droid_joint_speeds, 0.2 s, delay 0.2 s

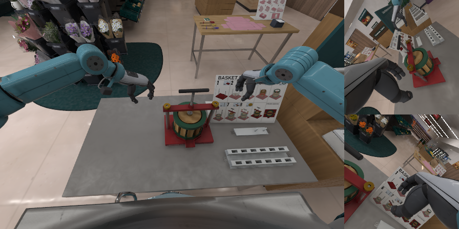R joints 49 60 -41 114 48 -80 46, 496 -324 318, 0 0 -100, 100 -8 0, 44, tips 15 17 124, 23 77 126, 7 76 125. L joints 78 41 -77 99 85 -58 -10, 494 100 313, 1 -1 -100, -43 90 -1, 45, tips 15 -17 124, 24 -77 126, 6 -77 125. Torso joints 407. Base. Head -3 53. Camera 112 -4 695, 60 -3 -80, -5 -100 0

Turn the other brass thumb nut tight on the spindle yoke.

[-0.04, 0.04, 0.01, -0.02, 0.05, 0.09, -0.10, 0.54, 0.000, 0.000, 0.000, 0.000, 0.000, 0.000, 0.000, 0.000, 0.000, 0.00, 0.00, 0.00, 0.00, 0.00, 0.00, 0.01, 0.52, 0.000, 0.000, 0.000, 0.000, 0.000, 0.000, 0.000, 0.000, 0.000, 0.000, 0.000, 0.000, 0.00, 0.00, 0.00]
